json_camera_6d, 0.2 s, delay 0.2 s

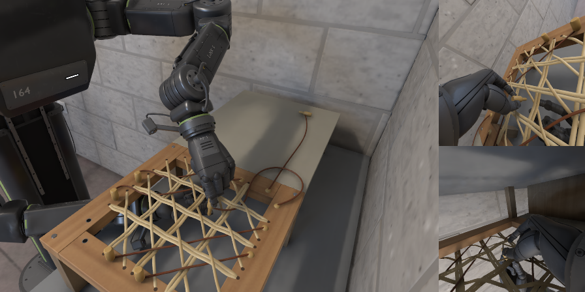R -33 131 515, 54 -11 -83, 84 -3 55, 6, tips 13 26 105, 13 53 105, 5 36 62, -8 34 56, -18 33 50. L -14 94 477, 13 86 50, -39 -42 82, 3, tips 13 -29 104, 13 -50 105, 6 -38 52, -8 -35 47, -18 -35 42. Base. Camera 1261, 3 -83 -56
{"right": {"position": [-0.033, 0.131, 0.515], "rotation": [0.082, 0.993, -0.079, 0.835, -0.025, 0.549], "gripper": 0.006, "thumb": [0.013, 0.026, 0.105], "index": [0.013, 0.053, 0.105], "middle": [0.005, 0.036, 0.062], "ring": [-0.008, 0.034, 0.056], "little": [-0.018, 0.033, 0.050]}, "left": {"position": [-0.014, 0.094, 0.477], "rotation": [-0.913, 0.299, -0.278, -0.388, -0.420, 0.820], "gripper": 0.003, "thumb": [0.013, -0.029, 0.104], "index": [0.013, -0.050, 0.105], "middle": [0.006, -0.038, 0.052], "ring": [-0.008, -0.035, 0.047], "little": [-0.018, -0.035, 0.042]}, "base": [0.000, 0.000, 0.000]}

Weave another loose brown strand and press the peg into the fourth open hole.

{"right": {"position": [-0.033, 0.131, 0.515], "rotation": [0.083, 0.993, -0.080, 0.836, -0.026, 0.549], "gripper": 0.007, "thumb": [0.013, 0.026, 0.105], "index": [0.013, 0.053, 0.105], "middle": [0.005, 0.036, 0.062], "ring": [-0.008, 0.034, 0.056], "little": [-0.018, 0.033, 0.050]}, "left": {"position": [-0.017, 0.108, 0.482], "rotation": [-0.913, 0.298, -0.278, -0.387, -0.420, 0.821], "gripper": 0.000, "thumb": [0.014, -0.036, 0.102], "index": [0.014, -0.041, 0.102], "middle": [0.006, -0.038, 0.052], "ring": [-0.008, -0.035, 0.047], "little": [-0.018, -0.035, 0.042]}, "base": [0.000, 0.000, 0.000]}
